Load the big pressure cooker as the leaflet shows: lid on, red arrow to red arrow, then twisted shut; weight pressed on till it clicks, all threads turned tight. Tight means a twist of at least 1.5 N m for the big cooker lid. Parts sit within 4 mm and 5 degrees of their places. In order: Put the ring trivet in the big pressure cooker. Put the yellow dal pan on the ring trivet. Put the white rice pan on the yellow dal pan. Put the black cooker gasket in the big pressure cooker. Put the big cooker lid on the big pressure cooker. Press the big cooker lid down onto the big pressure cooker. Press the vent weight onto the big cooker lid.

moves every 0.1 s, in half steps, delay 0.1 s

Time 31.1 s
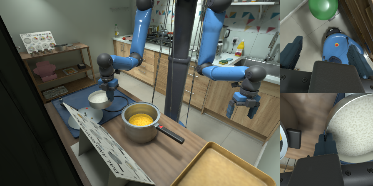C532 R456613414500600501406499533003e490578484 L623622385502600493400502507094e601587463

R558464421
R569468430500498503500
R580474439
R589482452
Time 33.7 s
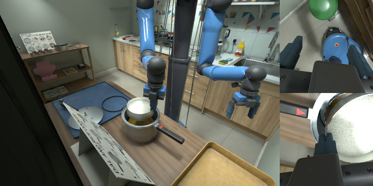C532 R513612387498600501405498531003e510569465 L623622385502600493400502507094e601587463

R500578503
R500566503
R500544500500500500510
R499520501499500499509
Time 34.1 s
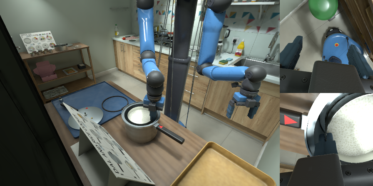C532 R513627387500600501405499531003e510570467 L623622385502600493400502507094e601587463

hold
hold
R499500501
hold
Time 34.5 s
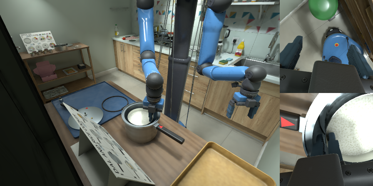C532 R512628387500600500405500531012e510570467 L623622385502600493400502507094e601587463

hold
hold
hold
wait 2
R499478501
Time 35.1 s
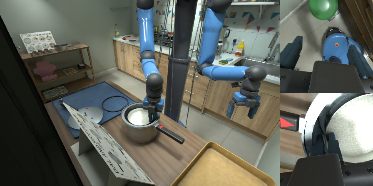C532 R512628387500600500405500531012e510570467 L623622385502600493400502507094e601587463

R498452504500500500508
R489436521497500500500
R478434541
R464454565494500500500
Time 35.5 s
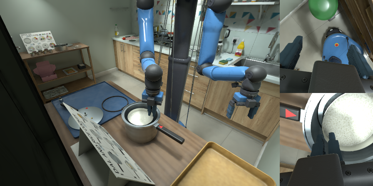C532 R510615392500600498405500531013e508573471 L623622385502600493400502507094e601587463

R452476584493500501500
R446490595493500501500
R446496595494500500500
R447506594497500500500
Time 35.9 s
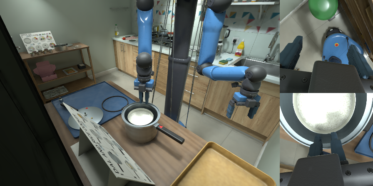C532 R499611411500600492405502531020e505582490 L623622385502600493400502507094e601587463

R446516592
R445530588
R445544585503500500500
R446556581506500500500
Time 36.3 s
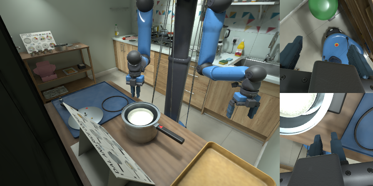C532 R487618430500600492405502531020e505586508 L623622385502600493400502507094e601587463

R448562574507500502500
R450566570508500500500
R453568564508500500500
R463556552507502502500
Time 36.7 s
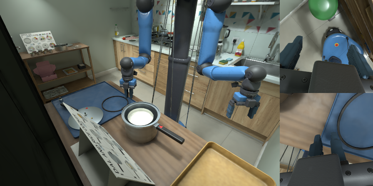C532 R476632446500600497405501531020e507587519 L623622385502600493400502507094e601587463

R474540537
R485520519503500500500
hold
R500498500501500501500
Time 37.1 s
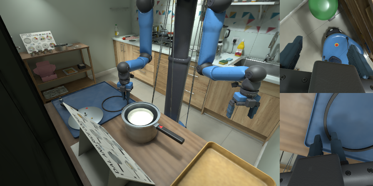C532 R472637451500600500405500531020e509587521 L623622385502600493400502507094e601587463

hold
R500502500
R501512499
R501526499
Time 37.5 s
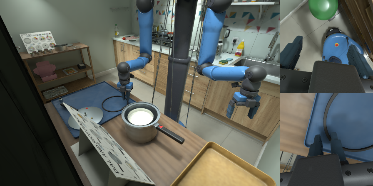C532 R472638451500600500405500531020e509587522 L623622385502600493400502507094e601587463

R503540500
R501550499
R500544500
R500530500
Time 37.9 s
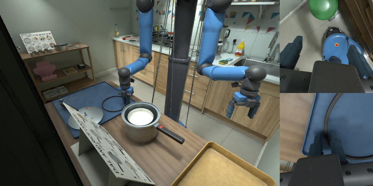C532 R472647451500600501405500531020e509587522 L623622385502600493400502507094e601587463

R500516500
hold
hold
R500498500500500500480
hold
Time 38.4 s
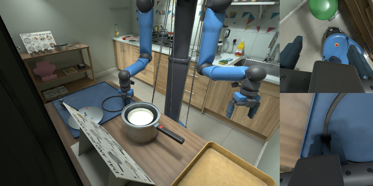C532 R472650450500600500405500531020e509587522 L623622385502600493400502507094e601587463

R500500500
hold
hold
hold
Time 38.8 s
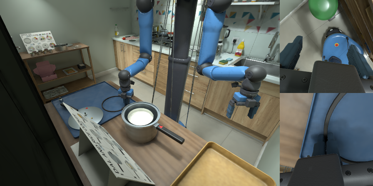C532 R472650450500600500405500531007e509587522 L623622385502600493400502507094e601587463

hold
hold
R501480501
R500456497
R497436476
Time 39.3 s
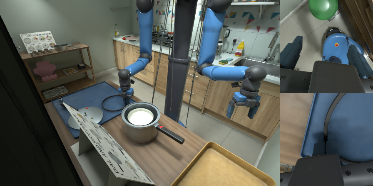C532 R472646450500600500405500531007e509587522 L623622385502600493400502507094e601587463

R491426451500502500500
R489426434
R490432426500502500500
R490438420500502500500
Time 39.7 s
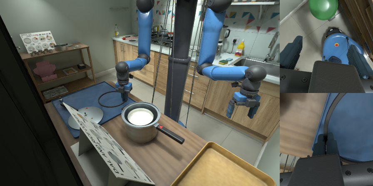C532 R471632439499600500405500532007e505587513 L623622385502600493400502507094e601587463

R493440418500504500500
R500442416
R507448415
R521456413
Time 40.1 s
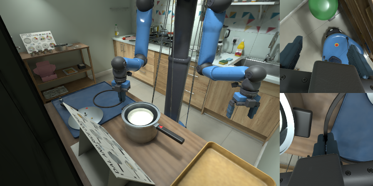C532 R470617419499600500406499534007e497581490 L623622385502600493400502507094e601587463

R538464417500502500500
R559474425
R573484434
R582494445497498500500
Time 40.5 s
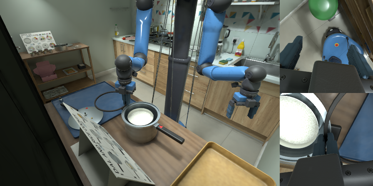C532 R482612402499600501406499535007e499576476 L623622385502600493400502507094e601587463

R589500452
R593504459500498500500
R593504459500496500500
R593506462499496499500
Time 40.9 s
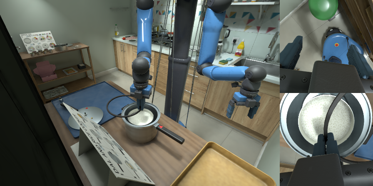C532 R503612392499600500406499533007e506572469 L623622385502600493400502507094e601587463

R590506465499496499500
R572504473
R551502481
R525502491
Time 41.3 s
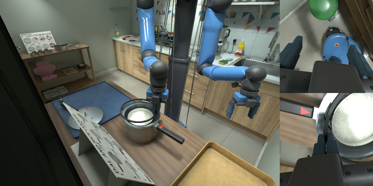C532 R519614386499600500405499531007e512568464 L623622385502600493400502507094e601587463

R506500497
hold
hold
R499508501
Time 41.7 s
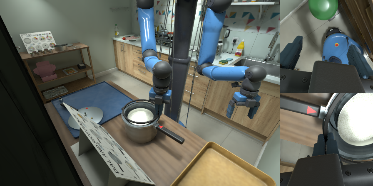C532 R519614385500600500405500531007e513568464 L623622385502600493400502507094e601587463

R496516501500500497500
R496520501
R499518501500500500510
R500510500500500500507
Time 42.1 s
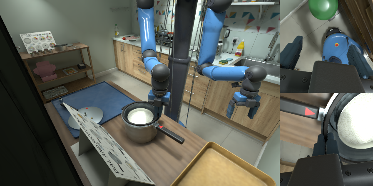C532 R519617385501600500405501531007e512568464 L623622385502600493400502507094e601587463

R500502500
hold
hold
hold
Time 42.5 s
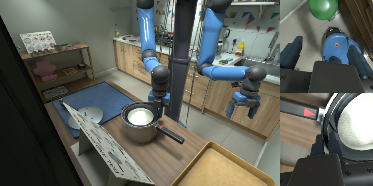C532 R519618385501600500405501531014e512568465 L623622385502600493400502507094e601587463

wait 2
R491482502500498500530
R478466509500494500500
R445470520500484500500
R415484531500474500500
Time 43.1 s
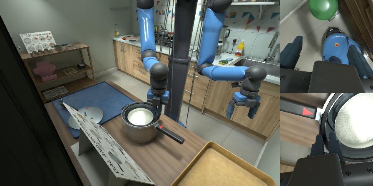C532 R515614386501600500404501528024e509570466 L623622385502600493400502507094e601587463

R399496537500472500500
R396500537500470500500
R398502536500470503500
R399502537500470503500
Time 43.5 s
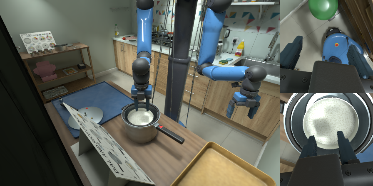C532 R493613394501600499400502506044e501574472 L623622385502600493400502507094e601587463

R399500537501470501500
R399500537501470501500
R398500536500470500500
R398502536500470500500
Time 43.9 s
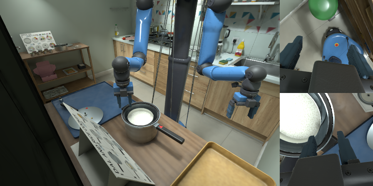C532 R471613402501600500402501483044e493575477 L623622385502600493400502507094e601587463

R398500536500470503500
R399500537500468503500
R399500537501468501500
R399500534501470501500
